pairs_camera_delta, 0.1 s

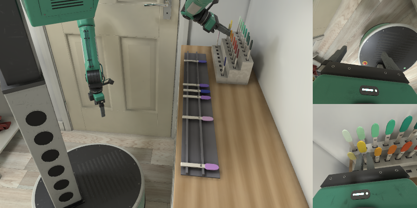R 334 -333 1156, 87 44 23, -10 62 -78, 11. L -318 25 1393, -1 79 62, 47 55 -69, 110. Camera 1412, 1 -78 -62

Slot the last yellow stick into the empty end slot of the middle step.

R: position x=-1 y=+2 z=+1 rotation rx=-0.1 ry=+0.0 rz=+0.0 grip=-4 | L: position x=+0 y=+0 z=+0 rotation rx=+0.0 ry=-0.1 rz=+0.0
